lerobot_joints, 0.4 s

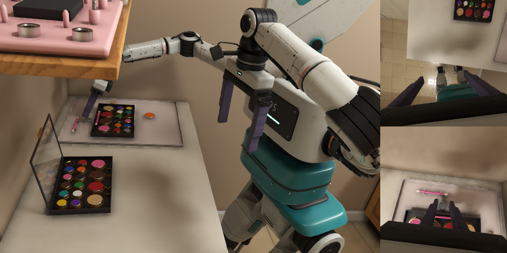R joints 106 71 -116 74 -91 60 23, 558 -571 49, 37 -12 -92, -31 -95 0, 36. L joints 126 25 -79 109 -50 101 -89, 291 64 293, 0 0 -100, 0 -100 0, 128. Torso joints 302. Base. Camera 713 643 683, -40 -78 -49, -91 40 11
{"right_j1.pos": 106.4, "right_j2.pos": 71.1, "right_j3.pos": -116.3, "right_j4.pos": 74.5, "right_j5.pos": -90.6, "right_j6.pos": 59.6, "right_j7.pos": 22.5, "right_grip.pos": 28, "left_j1.pos": 126.1, "left_j2.pos": 25.3, "left_j3.pos": -79.5, "left_j4.pos": 109.1, "left_j5.pos": -49.9, "left_j6.pos": 101.4, "left_j7.pos": -88.8, "left_grip.pos": 100, "t1.pos": 302.4, "forward.pos": 0.0, "left.pos": 0.0, "turn_left.pos": 0.0}

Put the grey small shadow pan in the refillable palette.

{"right_j1.pos": 103.2, "right_j2.pos": 70.5, "right_j3.pos": -116.7, "right_j4.pos": 73.8, "right_j5.pos": -90.5, "right_j6.pos": 56.2, "right_j7.pos": 22.9, "right_grip.pos": 28, "left_j1.pos": 126.0, "left_j2.pos": 25.3, "left_j3.pos": -79.5, "left_j4.pos": 109.1, "left_j5.pos": -49.9, "left_j6.pos": 101.4, "left_j7.pos": -88.8, "left_grip.pos": 100, "t1.pos": 302.4, "forward.pos": 0.0, "left.pos": -0.1, "turn_left.pos": 0.0}
